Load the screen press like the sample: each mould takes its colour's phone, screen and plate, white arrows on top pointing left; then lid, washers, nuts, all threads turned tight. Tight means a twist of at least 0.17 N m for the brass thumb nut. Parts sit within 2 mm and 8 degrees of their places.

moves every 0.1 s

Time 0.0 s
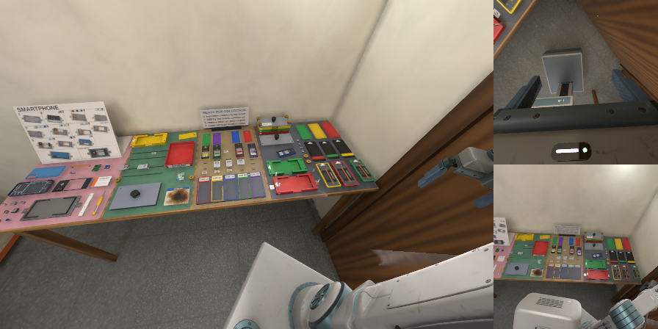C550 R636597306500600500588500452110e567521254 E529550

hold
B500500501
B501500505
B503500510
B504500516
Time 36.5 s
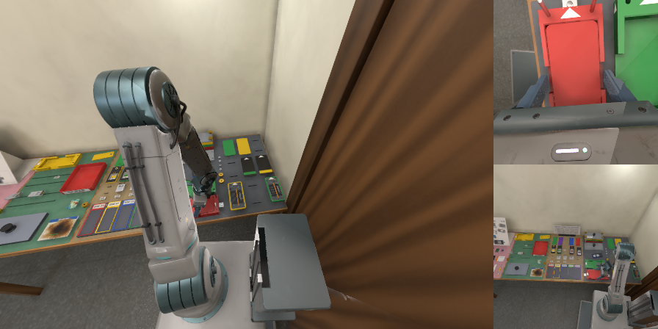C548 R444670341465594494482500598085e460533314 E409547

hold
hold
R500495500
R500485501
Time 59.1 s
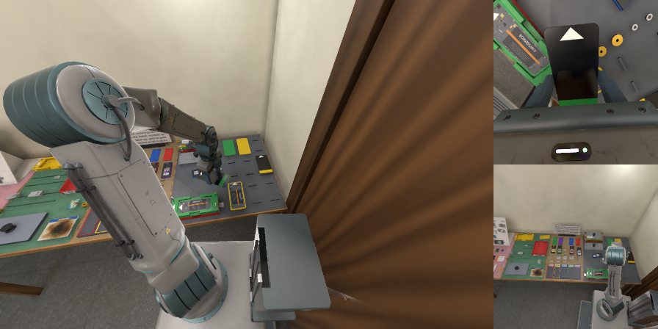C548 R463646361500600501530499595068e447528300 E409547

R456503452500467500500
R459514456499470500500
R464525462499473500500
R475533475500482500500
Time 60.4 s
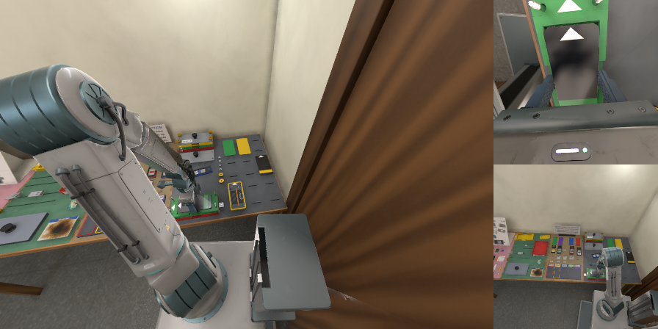C548 R444664341500600500482500598068e443529298 E409547

R500503500
R500506500
R499508500
R499506500
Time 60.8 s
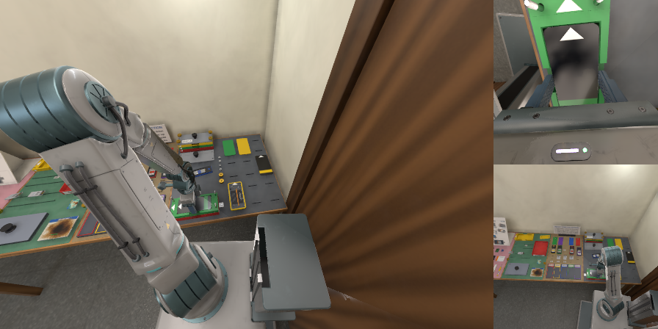C548 R444666341500600500482500598068e442530300 E409547

R500503500
hold
R500501500
hold
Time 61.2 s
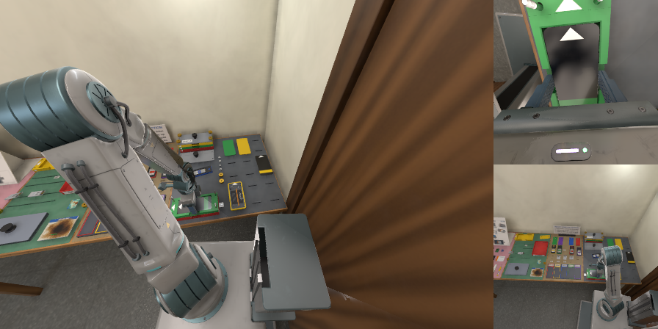C548 R444667341500600500482500598068e442530301 E409547

R500500500500500500510
R500500500500500501509
hold
hold
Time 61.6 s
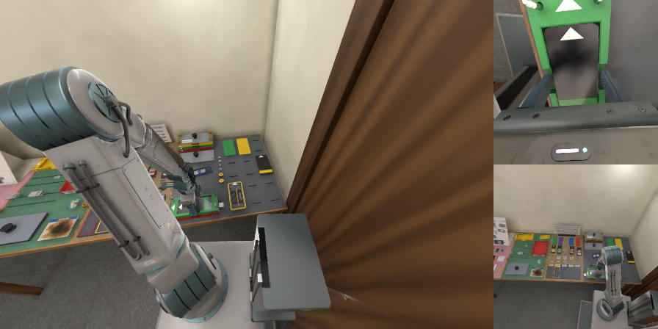C548 R444667341500600500482500598077e442530301 E409547

R500498501
R501490504500502500500
R503481512500505500500
R508481530500513500500
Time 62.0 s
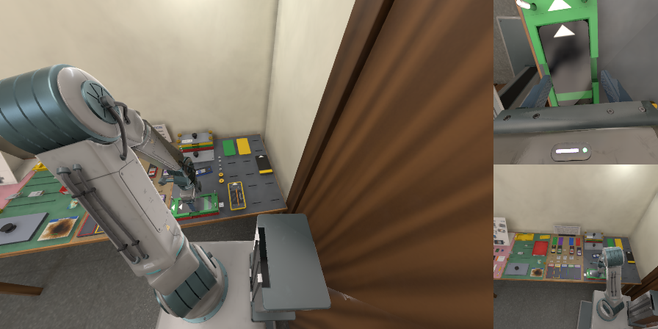C548 R445662345499600500488500599077e443529299 E409547

R514486549500521501497e491509516
R517492561500525501500
R518495563500526501500
R518498562500527501500
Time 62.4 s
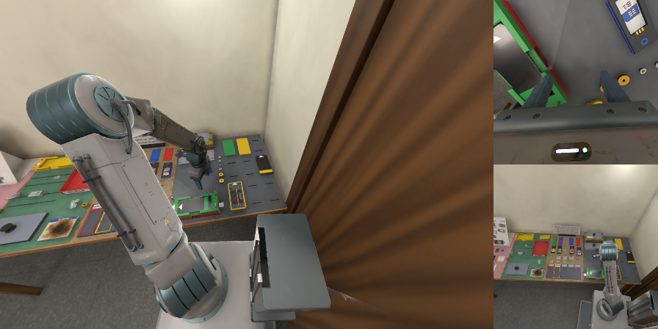C548 R452658370498600500525500597074e439535309 E409547

R518500563501527501500
R518500563501527501500
R518500562501527501500
R518500562501527501500
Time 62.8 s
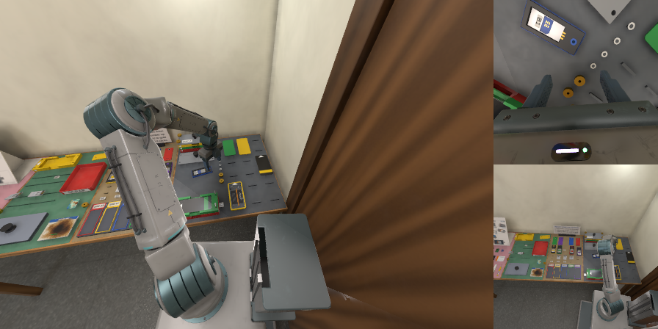C548 R460658397497600502561500579074e436548327 E409547

R518500563501527501500e501539539
R518501563501527501500e505543539
R518502563502527501500
R518505562502526500500
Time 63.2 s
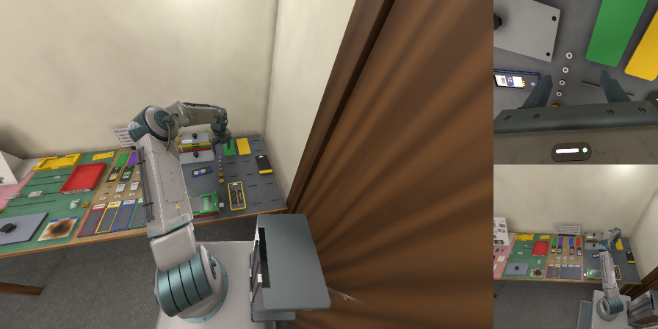C548 R468659424498600504587500549074e439566343 E409547

R517508558502525500500
R514513549502521501500
R511516537501516501500
R507515522501510500500
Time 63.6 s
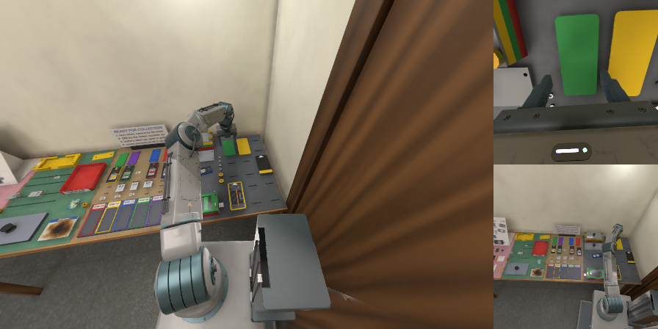C548 R473665443499600505597500522074e450587356 E409547

R502513511
R500507504501501500500
hold
hold
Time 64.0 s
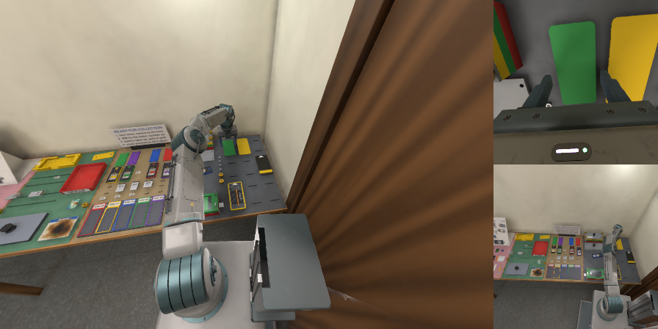C548 R473668445499600505598500520074e453592358 E409547

hold
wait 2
R500505501
R500510502
R501512502500499500500
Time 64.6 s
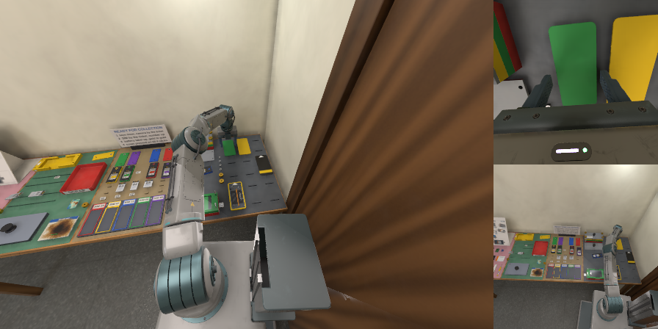C548 R473670445499600506598500520074e453593359 E409547

R501511501
R500510500
R500508500
R500504500
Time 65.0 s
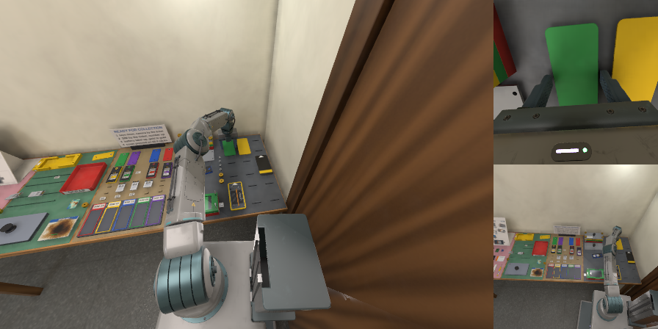C548 R473674446499600506598500521074e454596359 E409547

hold
hold
R500500500500500500489
hold
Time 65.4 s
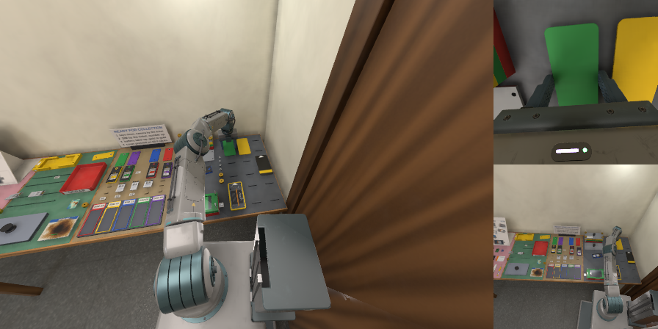C548 R473675446499600506598500521068e454596359 E409547

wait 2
R500498500500500500494
R500488499
R499475497501499500500
R497460491501496500500e489471491
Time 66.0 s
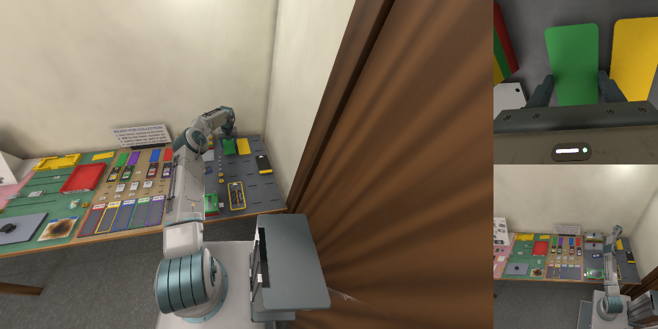C548 R473670445499600506598500522068e453592358 E409547

R495451482500492500500e484461485
R490452469499487500500
R487460456499482500500
R484472447500478500500
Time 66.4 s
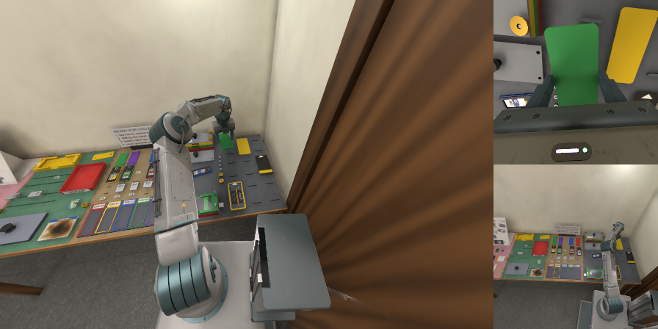C548 R470650433497600506592500539068e444571348 E409547

R483482442500476499500
R483491440499475499500
R482497439499474499500e490459458
R482500439499474500500e494462458
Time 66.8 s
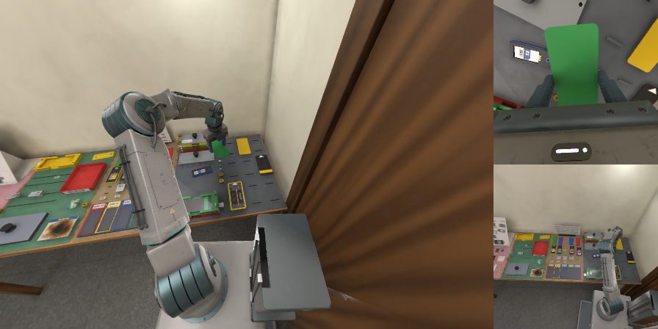C548 R464645411496600505575500566068e438550330 E409547

R482500438499474500500e500464457
R483500439500474499500e505467457
R483500439500474499500e509470456
R482500439499474500500e513472457
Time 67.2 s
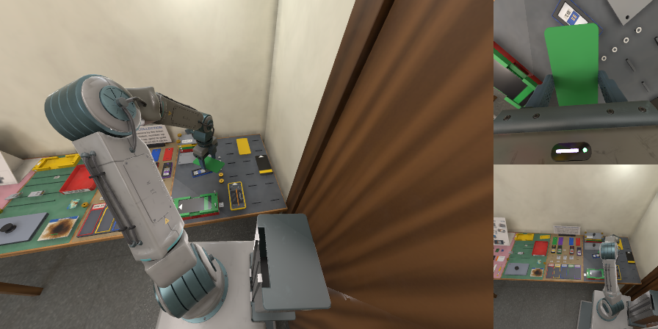C548 R456645382495600503540499591068e440535311 E409547

R483500439499474500500e516475457
R483502440500474500500
R483505441500475500500
R485516446499477499500
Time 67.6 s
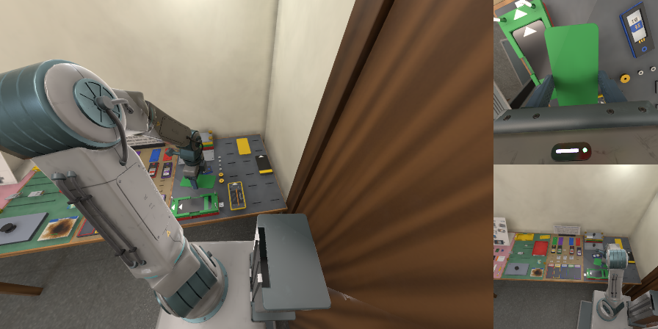C548 R448646356494600501503499600068e448525293 E409547

R487527454499481499500
R491533470500487500500
R496533485500493500500
R499526495
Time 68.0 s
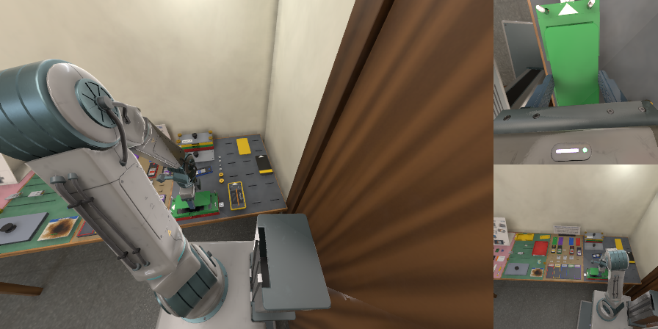C548 R444659342495600499482500598068e446526295 E409547

R499517499
R500508499
hold
hold
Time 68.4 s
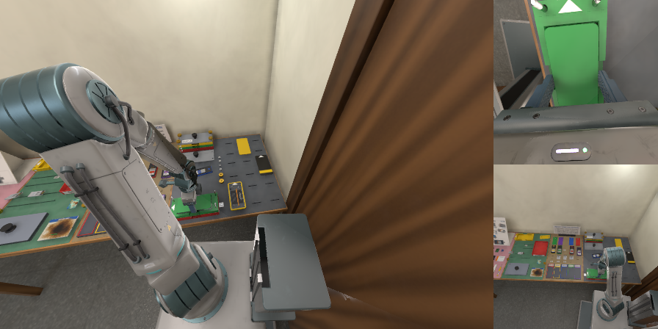C548 R444664341495600499482500598068e445528299 E409547

hold
R499502501500500501500
R499505501
R500506500
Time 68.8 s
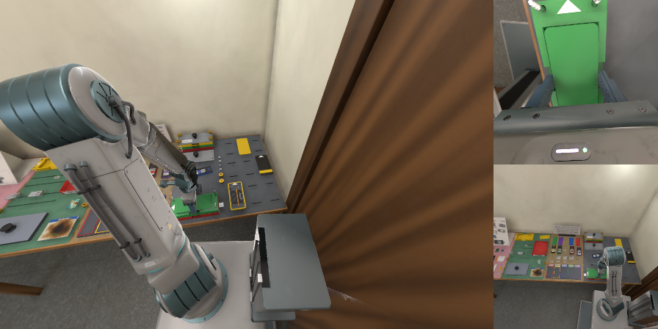C548 R444665341494600499482500598068e445529300 E409547

R500505500
hold
hold
hold
R500501500500500500510
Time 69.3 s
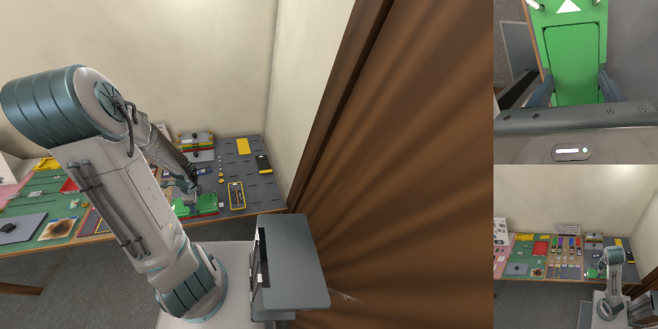C548 R444666341494600499482500598068e444529301 E409547

R500501500500500500509
hold
hold
R500498499
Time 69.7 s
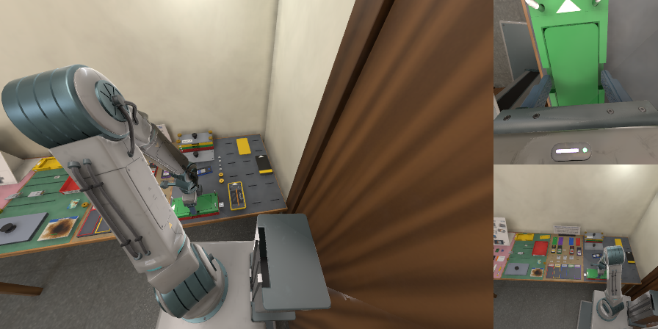C548 R444666341494600499482500598077e444530302 E409547

R500489500
R500478500
R500464500
R500455500
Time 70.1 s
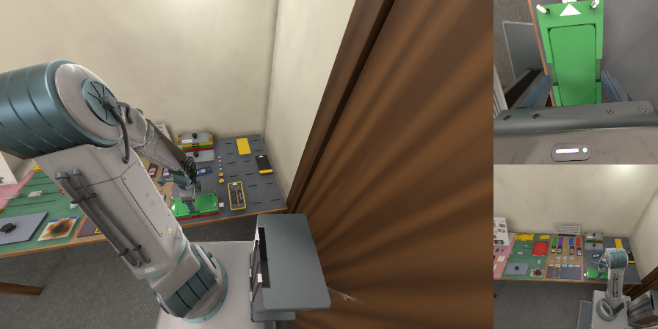C548 R444657341493600499482500598077e448525293 E409547

R501456499
R501464500
R500475500
R500484500
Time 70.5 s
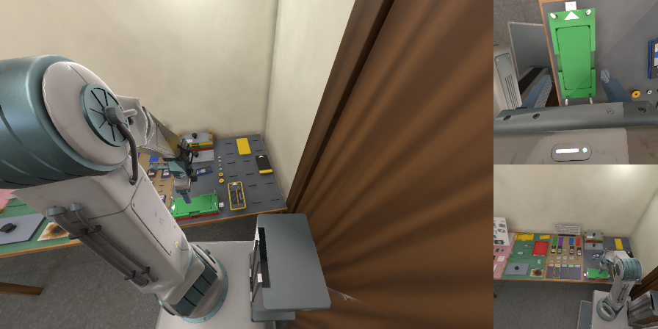C548 R444642341493600499482500598077e460521280 E409547

R500492500
hold
hold
hold
hold
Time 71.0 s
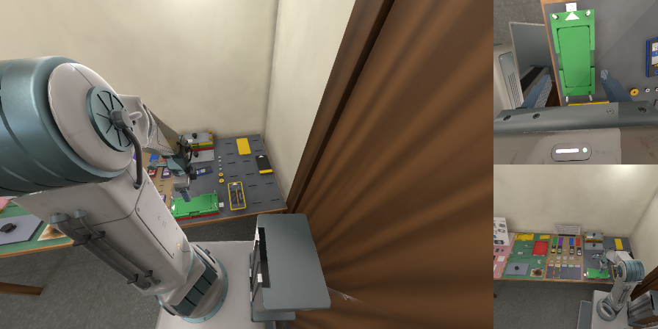C548 R444640341494600499482500598077e461521279 E409547

B503500502
B512500506
B526500513
B540501520
